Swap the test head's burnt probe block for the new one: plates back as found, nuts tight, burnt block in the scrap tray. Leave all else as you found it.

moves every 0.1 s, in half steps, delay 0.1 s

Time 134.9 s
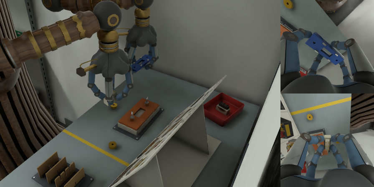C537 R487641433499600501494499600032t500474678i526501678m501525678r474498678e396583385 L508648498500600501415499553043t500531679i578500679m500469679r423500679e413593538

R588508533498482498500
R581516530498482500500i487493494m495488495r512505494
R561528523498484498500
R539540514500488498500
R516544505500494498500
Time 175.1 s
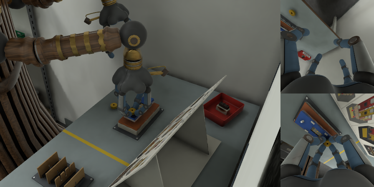C537 R500654429499600500438500422022t500480678i521500678m501521678r480500677e397591422 L488632511529595490420530552065t500542679i587500679m500458679r413500679e370591540

R496498502500590498500
R496498502500552500500
R496498502500516500500
R498498502500502500500
hold
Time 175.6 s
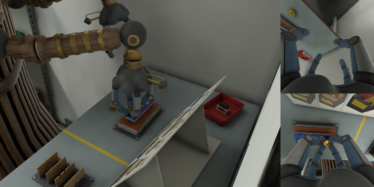C537 R500654429500600500404500472022t500480678i521500678m500521678r480499677e396591426 L488632511529595490420530552065t500542679i587500679m500458679r413500679e370591540

hold
R496496502t500504498i493500497m499494498r506499497
R496492502500496500500t500501499i498500499m500498499r502500499
R496494502500492500500t500499500i501500500m500501500r499500500
R498494502500482500500t500499500m500502500r499500500
R498496502500450500500t500498500i501500500m500502500r498500500
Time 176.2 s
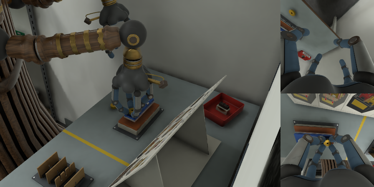C537 R500653429500600500405500470024t500478678i523500679m500522678r480499678e396591426 L488632511529595490420530552065t500542679i587500679m500458679r413500679e370591540

R498498502500416500500t500498500i502500499m500503500r497500500
R498500500500400500500t500494500i505499499m500506500r494500500
R498500500500398500500t500494500i506500499m500506500r494501501
R498498500502400500500i504500500r495501501
R498498500502400500500m500502501r496501501
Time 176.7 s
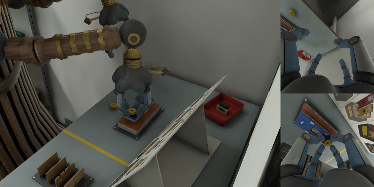C537 R500653429500600500458500409037t500472679i529500678m500529678r473499678e397591420 L488632511529595490420530552065t500542679i587500679m500458679r413500679e370591540

R498498500500398500500i500500501e504500470
R498500500500398500500
R498498500500400500500
R498498500500400500500
R498498500500400500500
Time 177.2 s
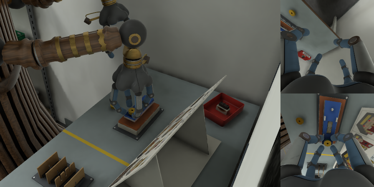C537 R500653429500600500542500409040t500471678i530500679m500530679r470500679e397591414 L488632511529595490420530552065t500542679i587500679m500458679r413500679e370591540

R498500500500400500500
R498498500500400500500
R498498500500400500500e508496466
R498498500502398500500
R498500500500396500500
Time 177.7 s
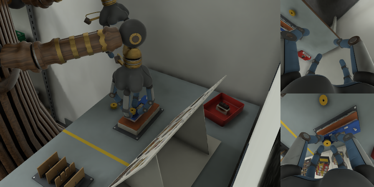C537 R500653429500600500599500483040t500471678i530500679m500530679r470500679e399590407 L488632511529595490420530552065t500542679i587500679m500458679r413500679e370591540

R498500500500396500500
R498498502500394500500
R498498502500394500500
R498498500500394500500e514492455
R498500502500394500500
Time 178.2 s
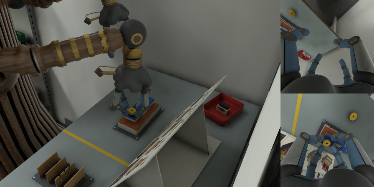C537 R500653429500600500567500574040t500471678i530500679m500530679r470500679e401589398 L488632511529595490420530552065t500542679i587500679m500458679r413500679e370591540

R500498502500394500500
R498498500502396500500e521484445
R498498500502396500500
R498500500500394498500
R498500500500394498500
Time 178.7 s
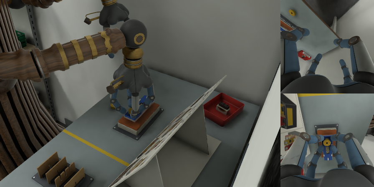C537 R500653429499600500473500596040t500471678i530500679m500530679r470500679e407585383 L488632511529595490420530552065t500542679i587500679m500458679r413500679e370591540

R496498500500400500500
R498498502502414500500
R498498502502432500500
R498502500500450498500
R498502500500466498500
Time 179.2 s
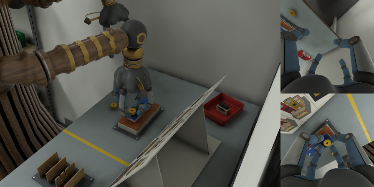C537 R500653429499600500409499542040t500471678i530500679m500530679r470500679e417578368 L488632511529595490420530552065t500542679i587500679m500458679r413500679e370591540

R498500502500484500500
hold
hold
hold
Rt500504500i495500500m500495500r504500500
Rt500509500i489500500m500490500r510500500
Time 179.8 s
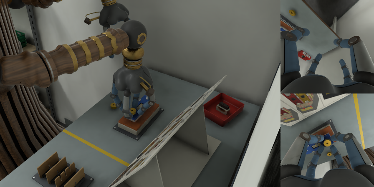C537 R500654429500600500404500527040t500471678i530500679m500530679r470500679e419576364 L488632511529595490420530552065t500542679i587500679m500458679r413500679e370591540

Rt500511500i488500499m500488499r512500500
Rt500501499i496500498m500496498r503500498
Rt500502497i493500495m500494496r504500496
Rt500505496i490500494m500492495r506500495
R498498502500506500500t500504498i492500496m501494497r505500498
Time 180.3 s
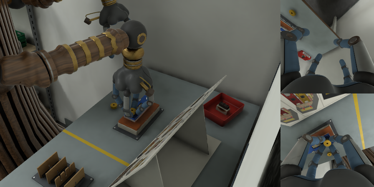C537 R500654429500600500404500527026t500477678i523500679m500522678r478500678e419576364 L488632511529595490420530552065t500542679i587500679m500458679r413500679e370591540

R498498502500520500500
R498498502500542500500
R498498502500574498500m500495497r504499498
R498498502500596498500t500504498i492501496m499494497r505498497
R498496502500604500500t500504498i492502496m498493497r506498497e463530566
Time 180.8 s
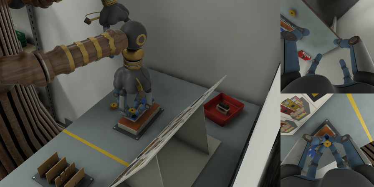C537 R500654429500600500418500557023t500478677i521499678m501521678r479501677e414580371 L488632511529595490420530552065t500542679i587500679m500458679r413500679e370591540

R498496502498604502500t500505497i491502495m498492496r507499496
R498498502498604502500
R498498502498604500500
R498496502500604500500t500505498r507499497
R498496502500604500500i492502496
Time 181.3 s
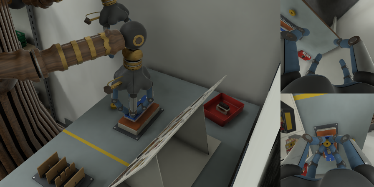C537 R500654429500600500503500600022t500479677i520499677m500520677r479500677e404587388 L488632511529595490420530552065t500542679i587500679m500458679r413500679e370591540

R498496502498606500500
R498496502498604500500e490508538
R498498502500604500500
R498498502500604500500
R496496502500604500500
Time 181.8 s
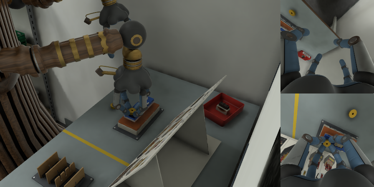C537 R500654429500600500586500552022t500479677i520500677m500520677r479500677e400589400 L488632511529595490420530552065t500542679i587500679m500458679r413500679e370591540

R496496502500604500500
R498498502500604500500i493500497m499492496r508498496
R498498502500604500500
R496496502500602500500e497502522
R496498502500600500500
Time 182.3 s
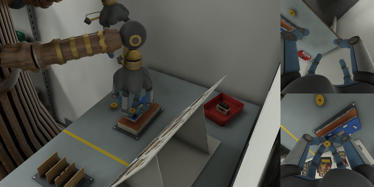C537 R500654429500600500585500448022t500479677i520500678m500521677r478500677e398591411 L488632511529595490420530552065t500542679i587500679m500458679r413500679e370591540

R496498502500598500500m498492496
R496496502500598500500
R496498502500600500500
R496498504500600500500
R496496504500600500500
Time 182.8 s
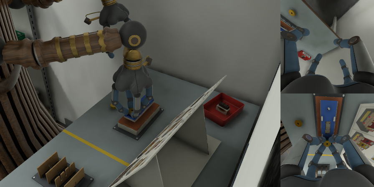C537 R500654429500600500517500401022t500479677i520500678m500521678r479500677e397591417 L488632511529595490420530552065t500542679i587500679m500458679r413500679e370591540

R496498504500598500500i492500496m498491496r508498496
R496498504500598500500
R496496504500600500500e499500516
R496498504500600500500
R496498504500598500500
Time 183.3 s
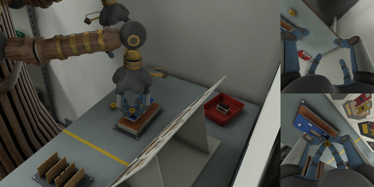C537 R500654429500600500429500429022t500479677i520500678m500521678r479500677e396591423 L488632511529595490420530552065t500542679i587500679m500458679r413500679e370591540

R496498504500568500500
R498498504500528500500
hold
hold
R498494504t500503498i495500497m498495497r504499498
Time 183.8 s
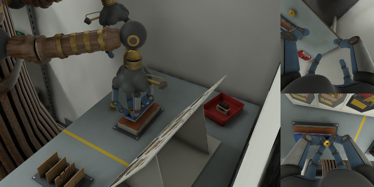C537 R500654429500600500404500473022t500479677i521500678m500521678r479499677e396591426 L488632511529595490420530552065t500542679i587500679m500458679r413500679e370591540

R498492504500496500500t500501499i499500499m500499499r501500499
R498492504500492500500t500499500i501500500m500501500r499500500
R496494502500482500500t500498500i501500500m500501500r498500500
R496498502500448500500t500497500i501500499m500502499r497500500
R498500502500414500500t500497500i501500499m500502500r497500500
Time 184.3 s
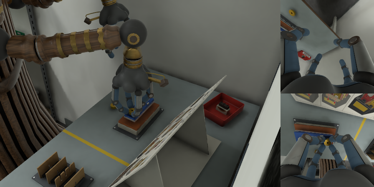C537 R500653429499600500408499462025t500477677i524500679m500522678r478499677e397591426 L488632511529595490420530552065t500542679i587500679m500458679r413500679e370591540

R498498500502398500500t500495501i505499500m500506501r495500501
R498498500502396500500i506499500m500506501r495501501
R498500500500398500500t500496501i505500500r495501501
R498500500500398500500i502500500e502498470
R498498500500398500500r498500501
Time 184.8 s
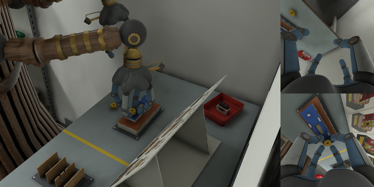C537 R500653429500600500488500401038t500471678i530500678m500529679r471500678e397591419 L488632511529595490420530552065t500542679i587500679m500458679r413500679e370591540

R498498500502398500500i500500501
R498498500502396500500
R498498500500396500500
R498498500500398500500
R498500500500398500500
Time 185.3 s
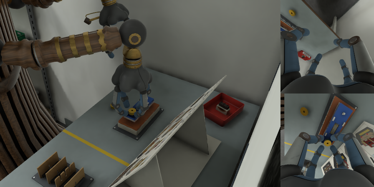C537 R500653429500600500569500428039t500471678i530500679m500529679r470500679e398591413 L488632511529595490420530552065t500542679i587500679m500458679r413500679e370591540

R500500500500398500500e506498468
R498498502500398500500
R498498502500396500500
R498500500500400500500
R498500500500414500500
